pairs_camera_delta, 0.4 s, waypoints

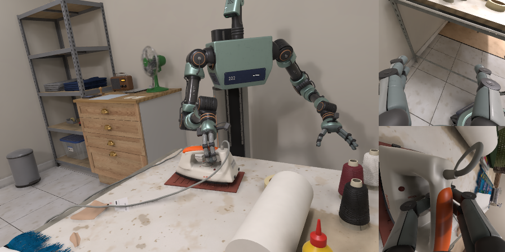R 77 116 885, 3 85 -52, -30 -49 -82, 0, tips 0 -5 140, 12 -4 142, -12 -8 141. L 668 85 1143, -16 75 -65, -98 -4 20, 126, tips 0 75 145, 12 -74 147, -12 -74 147. Camera 1162, -10 -96 -26

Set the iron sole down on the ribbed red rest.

R: position x=+5 y=+5 z=+1 rotation rx=+1.6 ry=-0.9 rz=+2.3 thumb thumb_x=+0 thumb_y=+26 thumb_z=-18 index index_x=+0 index_y=-19 index_z=-13 middle middle_x=+0 middle_y=-17 middle_z=-12 | L: position x=+0 y=+0 z=+0 rotation rx=-0.1 ry=+0.1 rz=+0.0
